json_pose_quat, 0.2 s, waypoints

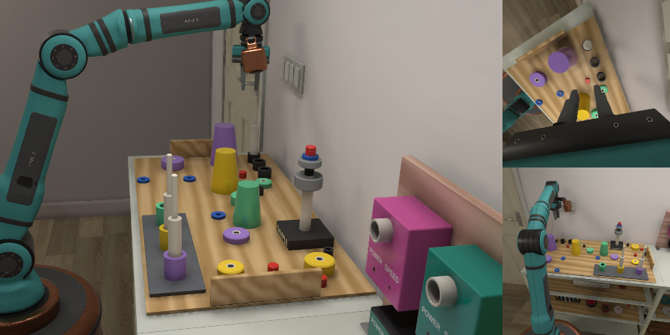R 618 465 1098, 0 -1 -100, 95 31 0, 28. Base. Camera 1163 -1150 1436, -29 90 -33, 95 32 4
{"arm": {"position": [0.618, 0.465, 1.098], "rotation": [0.003, 0.588, 0.809, -0.003], "gripper": 0.028}, "base": [0.000, 0.000, 0.000]}

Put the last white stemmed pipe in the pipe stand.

{"arm": {"position": [0.616, 0.531, 1.092], "rotation": [0.001, 0.588, 0.809, 0.000]}}
